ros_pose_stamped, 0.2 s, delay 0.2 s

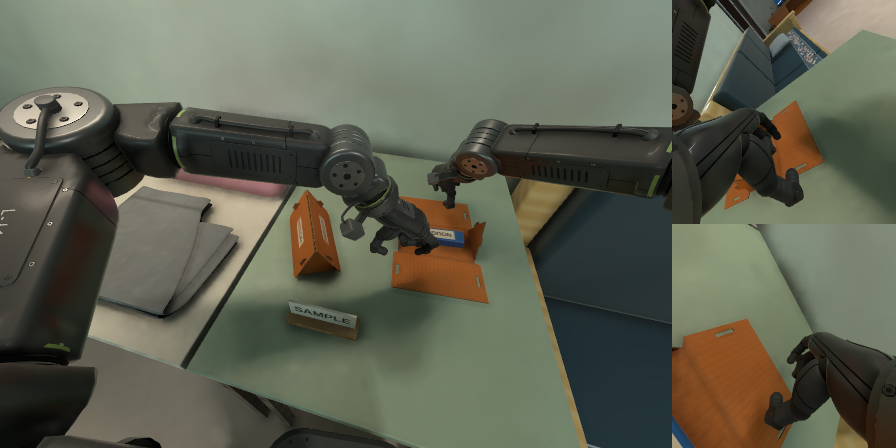R 630 -169 30, -2 -15 -99, 97 23 -5, 28, tips 13 11 91, 13 68 92, 5 36 62, -9 34 55, -18 33 50. L 418 -62 74, 0 0 -100, -11 99 0, 29, tips 13 -11 91, 13 -68 91, 5 -37 63, -8 -34 56, -18 -33 50. Base. Camera 134 10 435, 68 9 -72, 13 -99 0
right_pose: {position: {x: 0.6299, y: -0.1694, z: 0.0303}, orientation: {x: 0.618, y: 0.782, z: -0.065, w: 0.040}}
right_gripper: {position: 0.0282}
right_thumb: {thumb_x: 0.0127, thumb_y: 0.0113, thumb_z: 0.0907}
right_index: {index_x: 0.0129, index_y: 0.0676, index_z: 0.0916}
right_middle: {middle_x: 0.0052, middle_y: 0.0365, middle_z: 0.0620}
right_ring: {ring_x: -0.0086, ring_y: 0.0339, ring_z: 0.0552}
right_little: {little_x: -0.0178, little_y: 0.0330, little_z: 0.0497}
left_pose: {position: {x: 0.4177, y: -0.0621, z: 0.0743}, orientation: {x: 0.056, y: -0.998, z: -0.001, w: 0.000}}
left_gripper: {position: 0.0288}
left_thumb: {thumb_x: 0.0129, thumb_y: -0.0108, thumb_z: 0.0907}
left_index: {index_x: 0.0130, index_y: -0.0676, index_z: 0.0912}
left_middle: {middle_x: 0.0055, middle_y: -0.0368, middle_z: 0.0626}
left_ring: {ring_x: -0.0083, ring_y: -0.0337, ring_z: 0.0558}
left_little: {little_x: -0.0180, little_y: -0.0331, little_z: 0.0505}
base: {forward: 0.0000, left: 0.0000, turn_left: 0.000}

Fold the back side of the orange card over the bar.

right_pose: {position: {x: 0.6425, y: -0.1723, z: 0.0062}, orientation: {x: 0.564, y: 0.825, z: -0.029, w: -0.017}}
right_thumb: {thumb_x: 0.0127, thumb_y: 0.0117, thumb_z: 0.0907}
right_index: {index_x: 0.0127, index_y: 0.0673, index_z: 0.0916}
right_middle: {middle_x: 0.0052, middle_y: 0.0365, middle_z: 0.0621}
right_ring: {ring_x: -0.0087, ring_y: 0.0340, ring_z: 0.0551}
right_little: {little_x: -0.0176, little_y: 0.0330, little_z: 0.0490}
left_pose: {position: {x: 0.4343, y: -0.1179, z: 0.0254}, orientation: {x: 0.056, y: -0.998, z: 0.003, w: -0.001}}
left_gripper: {position: 0.0291}
left_thumb: {thumb_x: 0.0129, thumb_y: -0.0104, thumb_z: 0.0907}
left_index: {index_x: 0.0126, index_y: -0.0675, index_z: 0.0918}
left_middle: {middle_x: 0.0054, middle_y: -0.0370, middle_z: 0.0631}
left_little: {little_x: -0.0178, little_y: -0.0331, little_z: 0.0505}
